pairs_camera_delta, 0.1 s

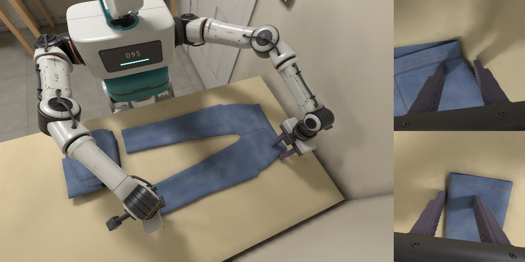R -146 278 654, -9 46 88, -37 -84 40, 50. L 347 83 803, -9 46 89, 37 84 -40, 51. Base. Camera 1521, 9 -46 -89

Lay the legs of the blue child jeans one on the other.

R: position x=+0 y=+4 z=+8 rotation rx=+0.0 ry=-0.1 rz=-0.1 | L: position x=-1 y=+4 z=+7 rotation rx=-0.1 ry=+0.0 rz=+0.0 | base forward=+0 left=+0 turn_left=+0.0
